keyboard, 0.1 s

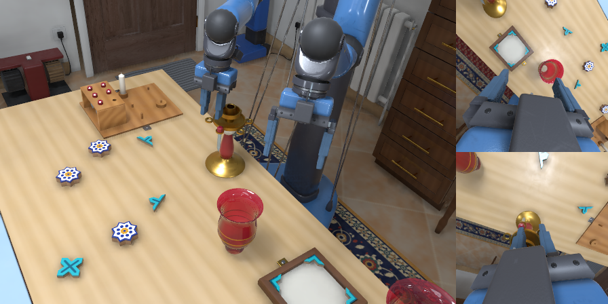R 4 627 903, -5 99 -10, -91 0 41, 30. L 168 529 630, -10 94 -33, -96 0 28, 94. Base. Camera 843, 5 64 76, 100 -7 0

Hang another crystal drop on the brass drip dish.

R> a18 f4 w13 e2
